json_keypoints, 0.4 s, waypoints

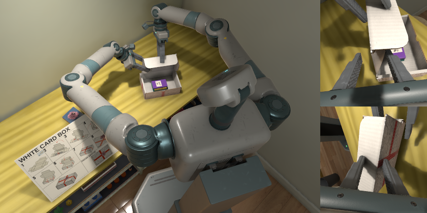R 672 -41 204, -43 3 -90, 90 -6 -43, 44. L 692 36 140, -2 -72 -69, -100 6 -3, 57. Base. Camera -229 350 1367, 45 -22 -86, -30 -95 8
{"right": {"points": [723.8, -45.1, 312.1, 643.5, -39.2, 217.6, 700.9, -42.7, 190.1]}, "left": {"points": [694.5, 122.8, 223.4, 654.0, 38.3, 139.1, 730.5, 34.0, 141.6]}, "base": [0.0, 0.0, 0.000]}

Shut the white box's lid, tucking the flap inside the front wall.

{"right": {"points": [685.3, -43.6, 312.1, 629.3, -40.7, 202.3, 684.4, -43.4, 188.8]}, "left": {"points": [689.4, 202.8, 223.0, 650.8, 117.5, 138.8, 727.2, 114.1, 142.0]}}
